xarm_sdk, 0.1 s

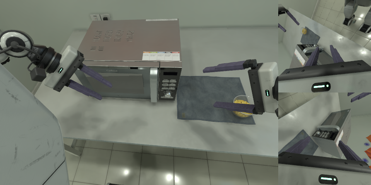R 481 -304 312, 42 66 -62, 49 40 77, 128. L 438 78 333, 5 -59 -81, -58 64 -50, 48. Camera 164 -118 741, 55 13 -83, 11 -99 -9
right.set_servo_cartesian([481.2, -303.5, 312.3, 128.7, -9.1, 140.4])
right.set_gripper_position(850)
left.set_servo_cartesian([438.4, 78.0, 332.8, -148.1, -18.3, -148.7])
left.set_gripper_position(318)

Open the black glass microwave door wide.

right.set_servo_cartesian([499.0, -324.0, 273.6, 118.9, -16.8, 127.2])
left.set_servo_cartesian([449.6, 51.6, 306.5, -143.9, -28.5, -137.6])
